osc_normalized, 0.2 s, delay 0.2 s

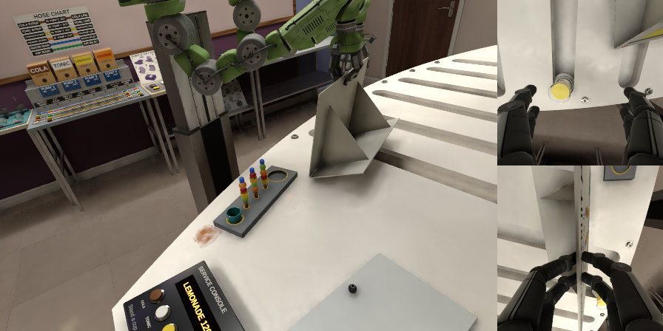R 538 87 299, 1 9 -100, -100 0 -1, 0, tips 18 -5 145, 18 8 146, -18 7 146, -18 -7 145. L 447 442 235, 0 0 -100, -28 -96 0, 126, tips 18 74 147, 18 -74 147, -18 -74 147, -18 74 147. Base. Camera 864 -848 595, -56 64 -52, 80 58 -14

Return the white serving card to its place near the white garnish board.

[0.002, 0.001, 0.000, 0.000, 0.000, 0.000, 1.00, 0.000, 0.000, 0.000, 0.000, 0.000, 0.000, 0.000, 0.000, 0.000, 0.000, 0.000, 0.000, 0.002, 0.001, -0.001, 0.000, 0.000, 0.000, -1.00, 0.000, 0.000, 0.000, 0.000, 0.000, 0.000, 0.000, 0.000, 0.000, 0.000, 0.000, 0.000, 0.000, 0.000, 0.000]
